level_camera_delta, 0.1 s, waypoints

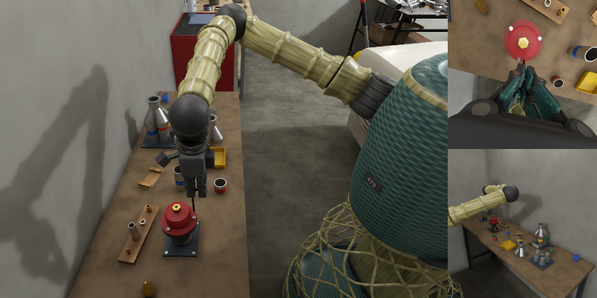R -74 523 453, -1 100 0, 2 0 100, 4. Camera 735, 0 64 76, 100 0 0

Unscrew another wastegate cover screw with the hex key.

R498499502500529500496
